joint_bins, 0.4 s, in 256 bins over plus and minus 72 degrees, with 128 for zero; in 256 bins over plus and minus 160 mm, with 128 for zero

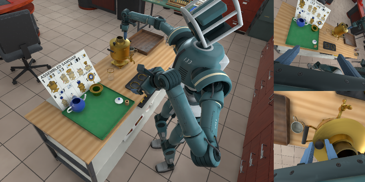R joints 50 79 -43 51 -100 91 164, 357 -704 266, -1 0 -100, 27 96 0, 32. L joints 69 64 -28 124 -66 82 24, 373 171 533, 28 -69 -66, -69 -62 36, 110. Torso joints 492. Base. Camera 514 726 1056, -15 -68 -72, -99 14 7

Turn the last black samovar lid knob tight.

130 128 128 127 126 130 94 72 128 128 128 128 128 128 128 255 128 128 128 128
